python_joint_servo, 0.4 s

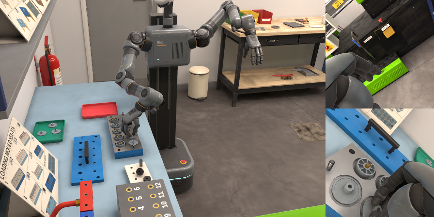R joints 46 28 -32 67 11 -107 103, 667 -323 59, -2 1 -100, 11 -99 -1, 7, tips 16 33 124, 24 56 125, 6 58 124, -14 43 57. L joints 62 142 -51 138 112 -49 28, 424 405 330, -1 0 -100, -100 -7 1, 96, tips 17 13 122, 29 -106 123, 6 -107 125, -18 -107 121. Torso joints 641. Base. Camera 2062 -456 928, -87 18 -46, 20 98 1
right.servo_j([0.800, 0.495, -0.565, 1.168, 0.199, -1.870, 1.803])
right.gripper.move(0.007)
right.move_thumb(0.016, 0.033, 0.124)
right.move_index(0.024, 0.056, 0.125)
right.move_middle(0.006, 0.058, 0.124)
right.move_ring(-0.014, 0.043, 0.057)
left.servo_j([1.075, 2.480, -0.888, 2.405, 1.952, -0.862, 0.486])
left.gripper.move(0.096)
left.move_thumb(0.017, 0.013, 0.122)
left.move_index(0.029, -0.106, 0.123)
left.move_middle(0.006, -0.107, 0.125)
left.move_ring(-0.018, -0.107, 0.121)
torso.move(0.641)
base.move(0.000, 0.000, 0.000)

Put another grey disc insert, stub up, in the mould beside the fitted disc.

right.servo_j([0.800, 0.495, -0.565, 1.169, 0.199, -1.871, 1.803])
right.gripper.move(0.006)
right.move_thumb(0.017, 0.033, 0.124)
right.move_ring(-0.013, 0.043, 0.057)
